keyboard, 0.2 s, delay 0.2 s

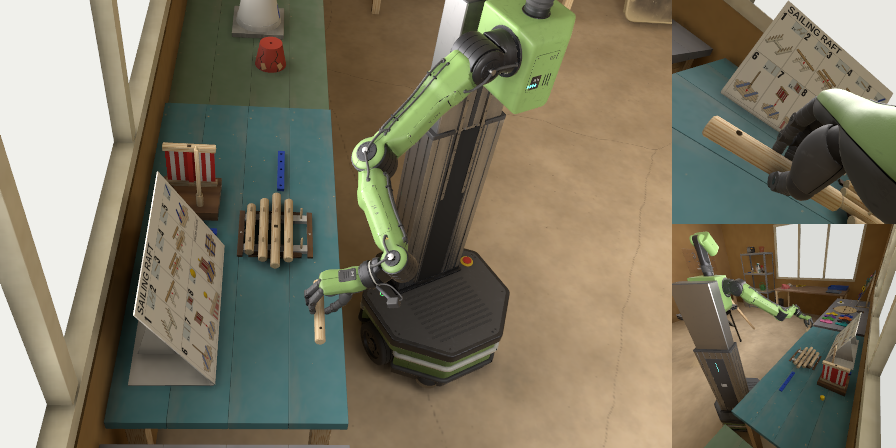R 81 1372 1038, -33 94 1, -94 -33 -4, 19, tips 15 29 124, 24 63 125, 6 64 125, -10 43 56. Base. Camera 1482, 6 72 69, 100 -8 0

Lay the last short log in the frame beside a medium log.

> r1 x15
